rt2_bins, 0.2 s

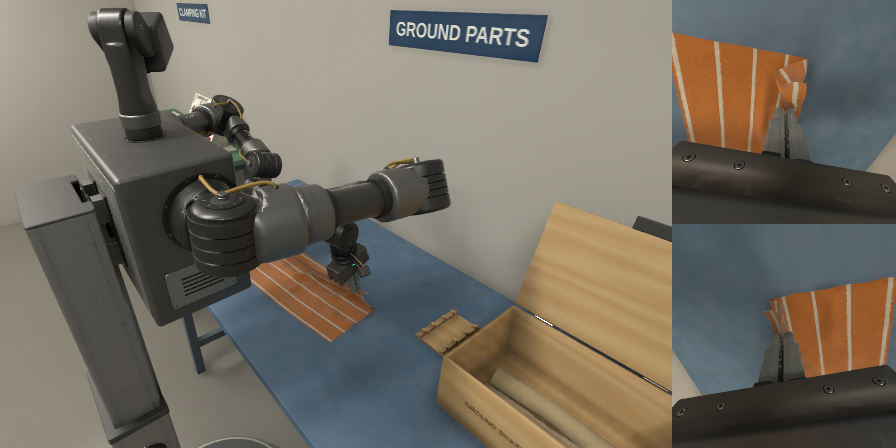R 467 -84 96, 29 3 -96, -95 -11 -29, 2. L 434 247 96, 28 1 -96, 96 2 28, 2. Base. Camera -119 -760 803, 53 69 -49, 79 -62 -1

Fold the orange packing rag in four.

0 111 126 122 129 119 128 247 109 127 121 129 117 128 246 128 128 128
